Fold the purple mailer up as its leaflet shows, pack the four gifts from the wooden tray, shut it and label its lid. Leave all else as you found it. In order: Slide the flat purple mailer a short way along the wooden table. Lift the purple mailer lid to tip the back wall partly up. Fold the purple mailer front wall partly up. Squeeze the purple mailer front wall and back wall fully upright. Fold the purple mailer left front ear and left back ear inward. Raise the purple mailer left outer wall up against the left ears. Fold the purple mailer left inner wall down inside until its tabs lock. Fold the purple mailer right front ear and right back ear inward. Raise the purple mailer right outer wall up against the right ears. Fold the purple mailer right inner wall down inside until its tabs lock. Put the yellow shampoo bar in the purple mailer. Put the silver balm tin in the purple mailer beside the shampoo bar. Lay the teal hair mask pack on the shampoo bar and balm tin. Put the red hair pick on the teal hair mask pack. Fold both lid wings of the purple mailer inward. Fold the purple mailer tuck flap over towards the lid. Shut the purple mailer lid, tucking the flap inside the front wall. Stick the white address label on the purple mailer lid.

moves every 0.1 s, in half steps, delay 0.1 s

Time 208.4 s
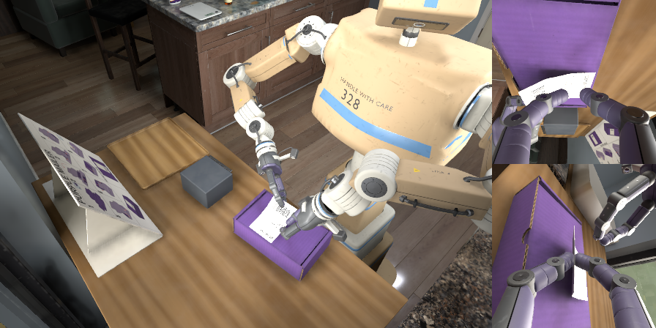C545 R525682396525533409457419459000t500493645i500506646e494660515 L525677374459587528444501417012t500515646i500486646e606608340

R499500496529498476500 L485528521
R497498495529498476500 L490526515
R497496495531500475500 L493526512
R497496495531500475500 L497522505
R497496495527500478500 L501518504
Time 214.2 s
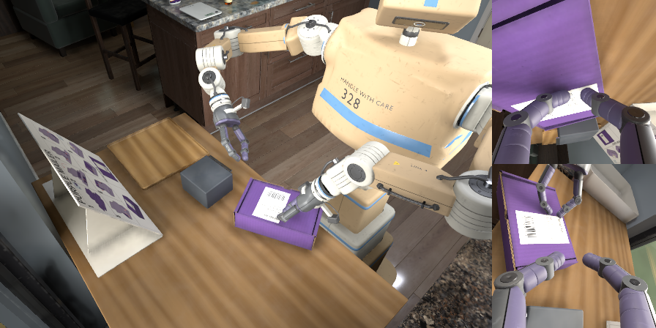C545 R496663421536550421445443439019t500481646i500517647e485634530 L526687392450584519445485418011t500515646i500488645e601615343

Li500491505
hold
Li500490506
L503512495
L503510495i500489506
L496510486
L485510473i500488505
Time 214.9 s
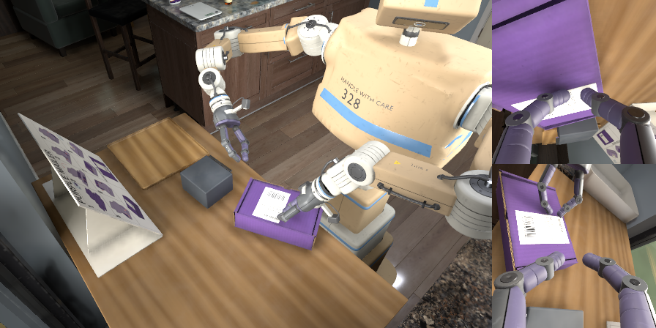C545 R496663421536550421445443439019t500481646i500517647e485634530 L526687391450584519445485418011t500515646i500488646e601615343

L475512459
L468516448
L467518447i500502501
L473520451i500507500
L481522459i500511499
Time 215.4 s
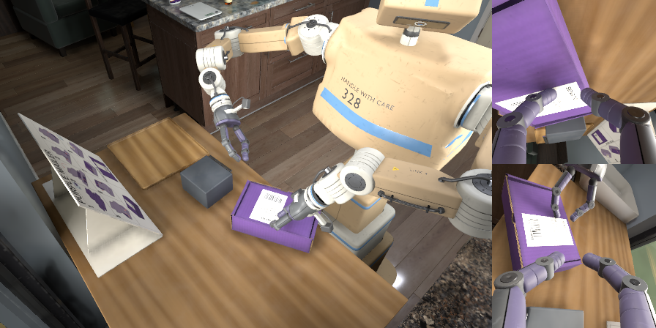C545 R496663421536550421445443439019t500481646i500517647e485634529 L520685383451584520444487418027t500515646i500471650e601615343

L491520475i500514498
L500520485i500515497
Li500514497
Li500511498
hold
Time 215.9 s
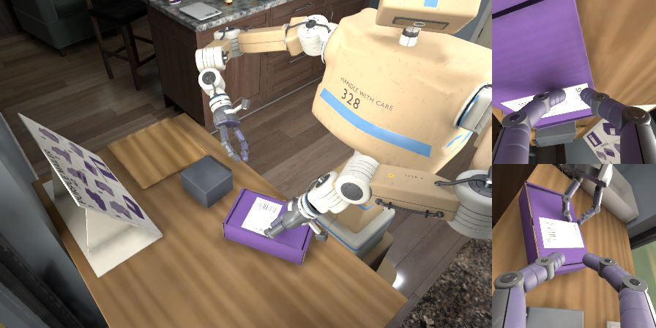C545 R496663421536550421445443439019t500481646i500517647e485634529 L517687379450585520444486418014t500515646i500485646e601615343

hold
Li500499501
Li500496502
L504502499i500494503
L504488501i500493503
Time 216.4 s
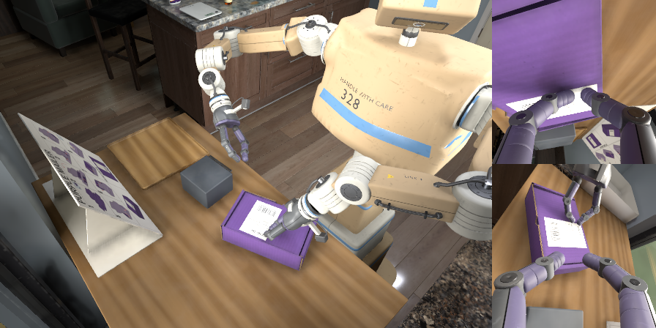C545 R496663421536550421445443439019t500481646i500517647e485634530 L517688378450585518445485418006t500516646i500493644e601615343

L502472508500496500500i500491503
L497466530504484499500i500493502
L495470551507474496500i500497500
L492480564509468494500i500500499
L492492564507466494500
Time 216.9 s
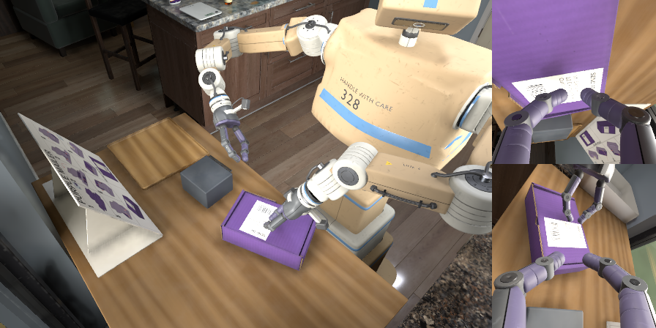C545 R496663421536550421445443439019t500481646i500517647e485634530 L516682384450585515453488412014t500515646i500485647e597613346

L496516549505474497500
L499534527504486499500
L503538512
L502528501
L504514499
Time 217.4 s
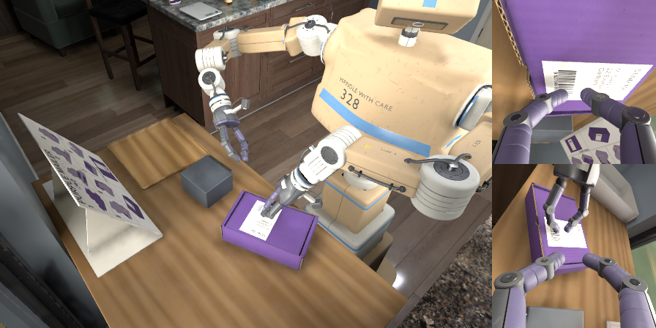C545 R496663421536550421445443439019t500481646i500517647e485634530 L514687394450586509470493405013t500515646i500486646e590616353

L503512497
Li500498502e498500501
hold
Lt500499501
Li500497503
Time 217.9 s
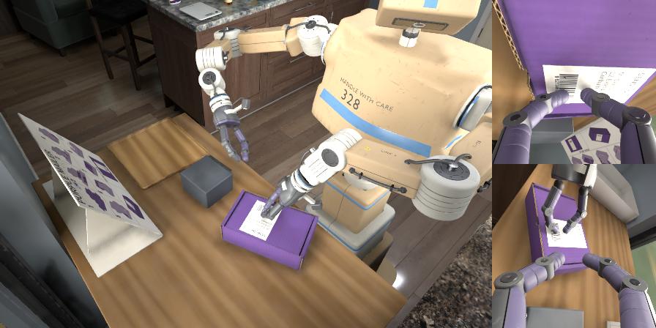C545 R496663421536550421445443439019t500481646i500517647e485634530 L514688395449586510470493405012t500515645i500487645e590616353

Rt500493500i500507500 L503508497t500509501i500488503
Rt500485500i500516500 L504496499t500522501i500475502
L505478497t500525500i500471501
Ri500510500 L514452496t500515499i500471500
L528432489502500499500t500502499i500491499
